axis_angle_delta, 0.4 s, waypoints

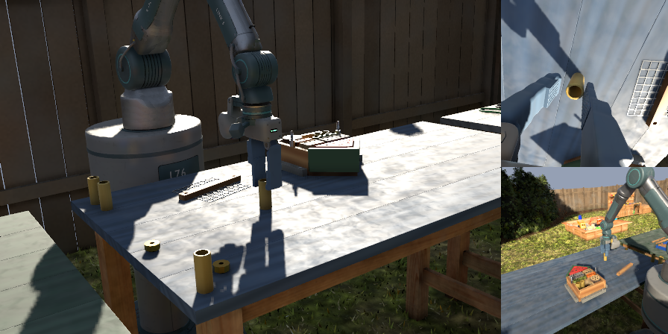R 548 -73 820, 0 0 -100, -98 21 0, 40. Base. Camera 1367 -916 1191, -68 68 -28, 71 70 -5

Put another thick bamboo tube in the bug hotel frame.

position: 0.0 0.0 0.0; rotation: 0.04 0.04 -1.00 0.5; gripper: 0.0
base: 0.0 0.0 0.0
